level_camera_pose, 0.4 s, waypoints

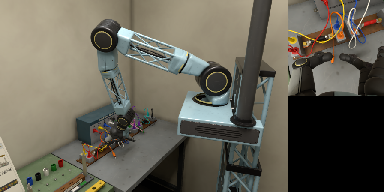R -179 742 1274, -31 83 45, 83 1 56, 19, tips 0 -22 158, 30 124 157, 0 20 160, -30 125 157. Base. Camera 832, 0 32 95, 100 -1 0
R455686569469583545583501556019t500500500i500500500m500500500r500500500 B500500500

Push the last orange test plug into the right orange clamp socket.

R454689565491596525584493554019m500501500r500499501
